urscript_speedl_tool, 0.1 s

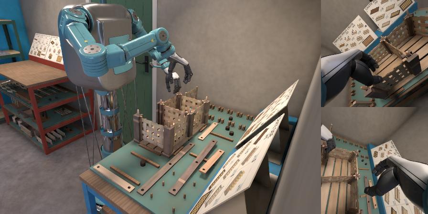R 90 300 933, 0 100 0, 97 0 23, 50, tips 15 14 125, 21 79 126, 4 79 126. L 78 442 1174, 0 100 -6, -78 4 62, 25, tips 15 -27 125, 24 -67 126, 6 -67 126. Base. Camera 655, 1 43 91, 100 -2 0

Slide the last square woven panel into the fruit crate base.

speedl(in_tool([0.000, 0.000, 0.000, 0.00, 0.00, 0.00]), a=5) # right
rq_move(123) # right
set_thumb([0.000, 0.000, 0.000]) # right
set_index([0.000, 0.000, 0.000]) # right
set_middle([0.000, 0.000, 0.000]) # right
speedl(in_tool([-0.223, 0.006, -0.047, -0.01, 0.40, -0.02]), a=5) # left
rq_move(187) # left
set_thumb([0.000, 0.000, 0.000]) # left
set_index([0.000, 0.000, 0.000]) # left
set_middle([0.000, 0.000, 0.000]) # left
set_base([0.000, 0.000, 0.00])
